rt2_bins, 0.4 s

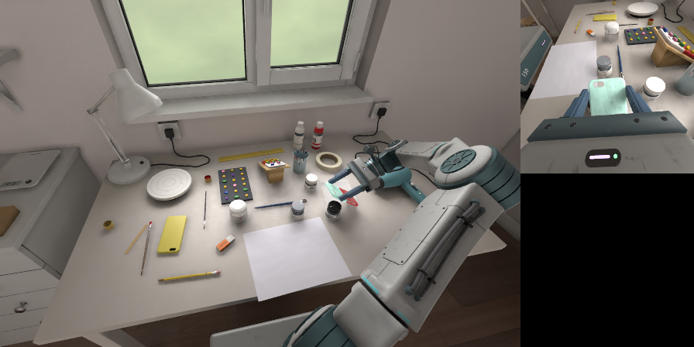R 494 -233 845, -2 83 -55, 100 2 0, 69. Base. Head -11 42. Camera 6 134 1420, 72 -14 -67, -20 -98 0

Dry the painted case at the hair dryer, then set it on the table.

0 127 127 128 128 127 118 104 128 128 128 128 128
